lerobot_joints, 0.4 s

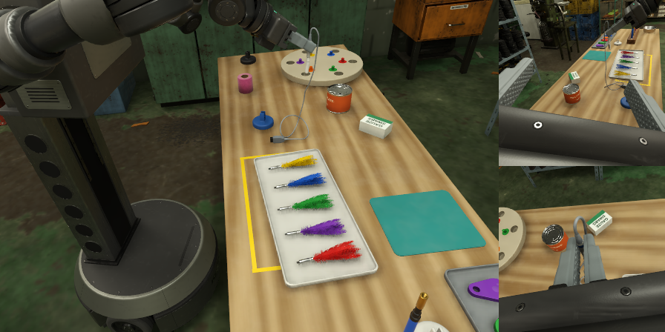R joints 111 19 -97 113 -62 -33 -24, 614 -19 1030, 74 34 -57, 42 -91 0, 7. L joints 11 55 34 129 -61 19 -113, 457 339 1087, 62 -78 -7, -75 -57 -33, 110. Torso joints 626. Base. Camera 624 -804 1337, -16 76 -64, 99 15 -7
{"right_j1.pos": 110.7, "right_j2.pos": 18.6, "right_j3.pos": -96.5, "right_j4.pos": 112.6, "right_j5.pos": -62.3, "right_j6.pos": -33.2, "right_j7.pos": -23.6, "right_grip.pos": 6, "left_j1.pos": 10.6, "left_j2.pos": 55.2, "left_j3.pos": 34.5, "left_j4.pos": 129.5, "left_j5.pos": -60.9, "left_j6.pos": 18.6, "left_j7.pos": -113.4, "left_grip.pos": 100, "t1.pos": 625.8, "forward.pos": 0.0, "left.pos": 0.0, "turn_left.pos": 0.0}

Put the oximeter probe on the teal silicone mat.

{"right_j1.pos": 105.7, "right_j2.pos": 23.1, "right_j3.pos": -97.3, "right_j4.pos": 103.1, "right_j5.pos": -54.1, "right_j6.pos": -30.2, "right_j7.pos": -39.4, "right_grip.pos": 0, "left_j1.pos": 10.7, "left_j2.pos": 55.2, "left_j3.pos": 34.4, "left_j4.pos": 129.5, "left_j5.pos": -60.9, "left_j6.pos": 18.6, "left_j7.pos": -113.5, "left_grip.pos": 100, "t1.pos": 625.8, "forward.pos": 0.2, "left.pos": 0.0, "turn_left.pos": 0.0}
